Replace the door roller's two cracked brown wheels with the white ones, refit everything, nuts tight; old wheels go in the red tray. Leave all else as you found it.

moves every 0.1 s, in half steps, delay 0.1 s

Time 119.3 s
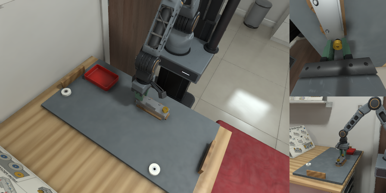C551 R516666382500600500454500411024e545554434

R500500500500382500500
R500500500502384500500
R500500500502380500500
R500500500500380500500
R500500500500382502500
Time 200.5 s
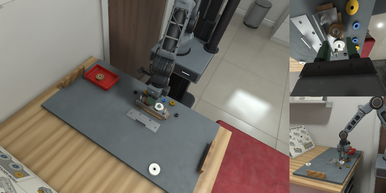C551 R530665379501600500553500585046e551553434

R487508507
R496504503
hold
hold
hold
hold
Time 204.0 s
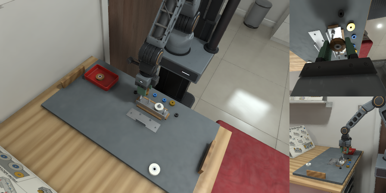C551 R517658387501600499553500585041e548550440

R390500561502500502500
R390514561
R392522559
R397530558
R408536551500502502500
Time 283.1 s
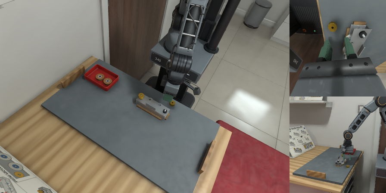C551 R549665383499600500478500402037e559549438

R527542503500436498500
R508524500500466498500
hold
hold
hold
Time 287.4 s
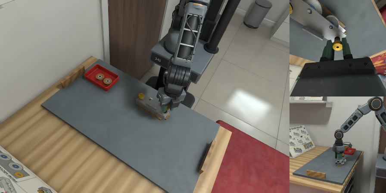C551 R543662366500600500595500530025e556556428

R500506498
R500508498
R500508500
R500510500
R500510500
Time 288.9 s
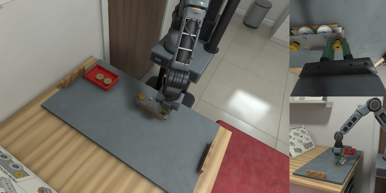C551 R542666366500600500585500447025e556557426

R502502500500620500500
R502502500500622500500
R502502500498620500500
R502502500498620500500
R502502500498618500500
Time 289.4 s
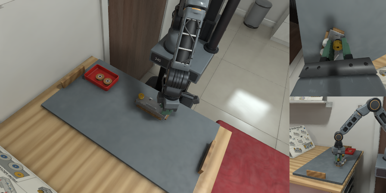C551 R542666366500600500494500400025e556557426

R502502500498620498500
R502502500498620498500
R502502498498622500500
R502502498500622500500
R502502498498614500510
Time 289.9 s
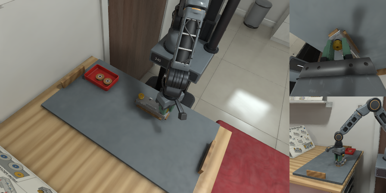C551 R543666366500600501409500458025e556557426

R502502498498572500506
R502502498498528500500
hold
R500500500500492500500
R500496500500450500500
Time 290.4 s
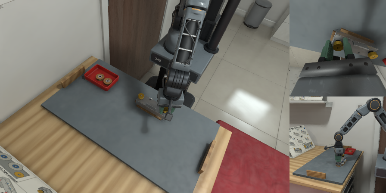C551 R543667366500600500400500499031e556557426

R500496500500406500500
R500496500500382502500
R500498500500376502500
R500500500500372500500
R500500500502376500500
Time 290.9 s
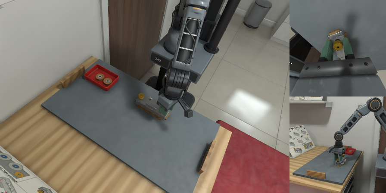C551 R543666366500600500438500421031e556557426

R498500500500376500500
R500500500500374500500
R500500500500376502500
R500500500500376502500
R500500500500376500500
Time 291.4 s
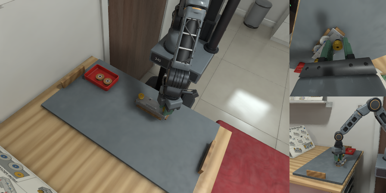C551 R543666366500600500544500410031e556557426

R500500500502376500500
R500500500500374502500
R500500500500376502500
R500500500500376500500
R500500500502376500500
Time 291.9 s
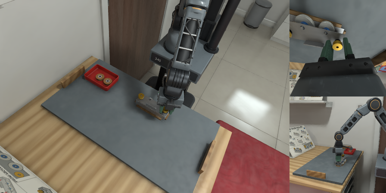C551 R543666366500600500600500500031e556557426

R500500500500374502500
R500500500500374502500
R500500500500376500500
R500500500500376500500
R500500500500376500500
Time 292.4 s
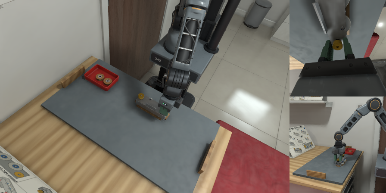C551 R543666366500600500543500590031e556557426

R500498500500376502500
R500500500500374502500
R500500500500374500500
R500500500500376500500
R498500500500384502469
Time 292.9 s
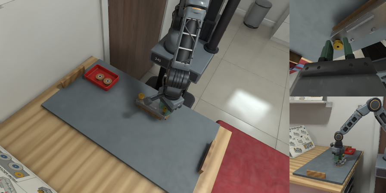C551 R543666366500600500437500577031e556557426

R500500500500426502500
R500500500500470500500
hold
hold
hold
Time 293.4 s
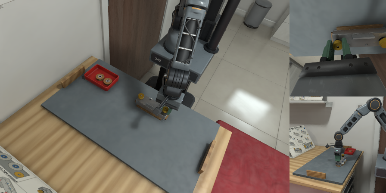C551 R543666366500600500409500542025e556557426

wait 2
R502500500500550500500
R502500500500600500500
R502500500500624498500
R502500500500626498500
R502500500500628498500
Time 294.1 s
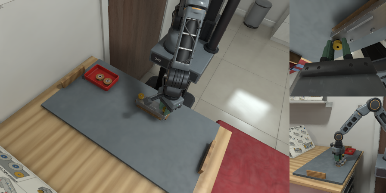C551 R543666366500600500456500590024e556557426

R502500500498626498500
R502500500498626498500
R500500500500626498500
R500500500500628498500
R502500500500628500500
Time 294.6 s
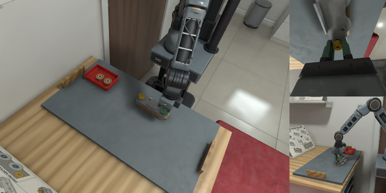C551 R543666366500600500561500579024e556557426

R502498500498626500500
R502500500500624500500
R502500500500624498500
R500500500500624498500
R502498500500624500500
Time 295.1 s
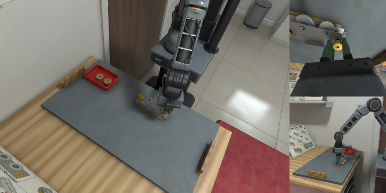C551 R543666366500600500598500478024e556557426

R502498500500626500500
R502498500498624500500
R502498500498626500500
R502498500500624500500
R502498500500626498500
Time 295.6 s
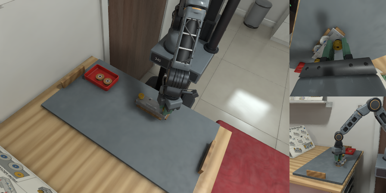C551 R543666366500600500523500403024e556557426

R502498500500626498500
R502498500498626500500
R502498498498624500500
R502498498500626500500
R502498498500626498500
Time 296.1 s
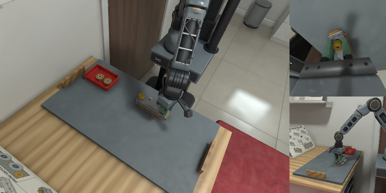C551 R543666366500600500422500437024e556557426

R502498498498616500510
R502498500498574500507
hold
R500498500500506500500
R498500500500492500500
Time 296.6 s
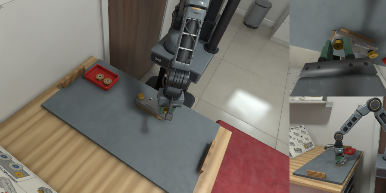C551 R543666366500600500400500500031e556557426

R500500500500450500500
R500502500500404500500
R500500500500380502500
R500500500500376502500
R500500500500374500500
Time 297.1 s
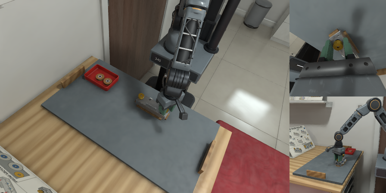C551 R543666366500600500422500438031e556557426

R500500500500374500500
R498500500500376500500
R500500500500374502500
R500500500502374502500
R500500500502374502500
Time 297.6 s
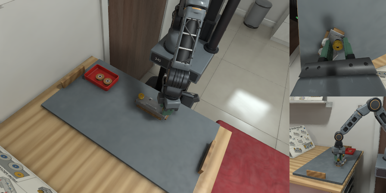C551 R543666366500600500523500403031e556557426

R500500500500376500500
R500500500500378500500
R500500500500376500500
R500500498500376500500
R498500500500376502500
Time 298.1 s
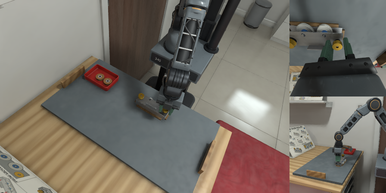C551 R543666366500600499598500478031e556557426

R500500500500374502500
R500500500502376502500
R500500500502378500500
R500500500500376500500
R500500500500374500500
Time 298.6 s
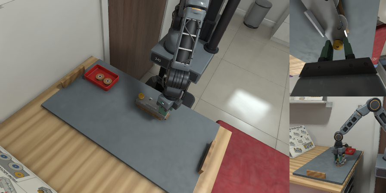C551 R543666366500600500562500579031e556557426

R500498500500376502500
R500500500500376502500
R500500502500376500500
R500500500500376500500
R500500500500376500500
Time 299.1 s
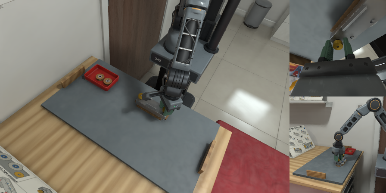C551 R543666366500600500456500590031e556557426

R500500500500382500469
R500500500500426500500
R500500500500470500500
hold
hold
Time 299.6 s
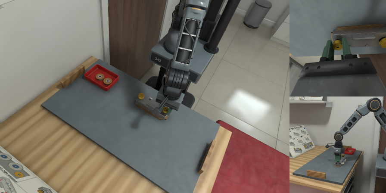C551 R543666366500600500409500542025e556557426

hold
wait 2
R500500500500550500500
R500500500500600500500
R500500500500626500500
R502500500500624500500
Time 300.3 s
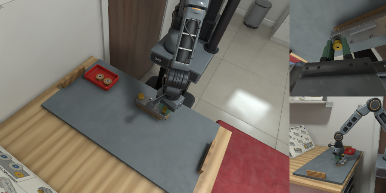C551 R543666366500600500437500578024e556557426

R502500500500624500500
R502498500498626500500
R502498500498624498500
R502500500500624498500
R500500498500624498500
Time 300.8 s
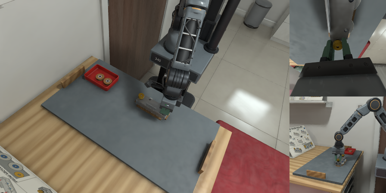C551 R543666366500600500543500590024e556557426

R502500498500626498500
R502498500498624500500
R502498500498624500500
R502498500498626500500
R500498498500624498500
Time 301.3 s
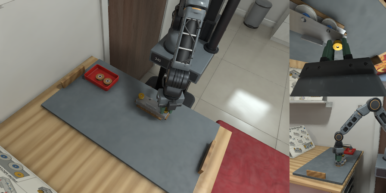C551 R543666366500600500600500500024e556557426

R500498498500624498500
R500498498500624500500
R502498500498626500500
R502498500498626500500
R502498500498624500500
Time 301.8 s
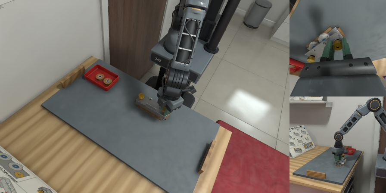C551 R543666366500600500544500410024e556557426

R502498500500624500500
R502498500500624500500
R502498500500626500500
R500498500500626500500
R500498500500626500500
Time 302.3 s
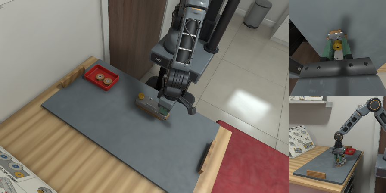C551 R543666366500600500437500422024e556557426

R502498500500624500500
R502498500498618500510
R502498500498574500507
hold
R502498500500504500500
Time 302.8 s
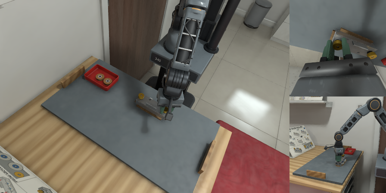C551 R543666366500600500400500500024e556557426

hold
hold
R498500500500492500500
R498500500500450500500
R500502500500404500500
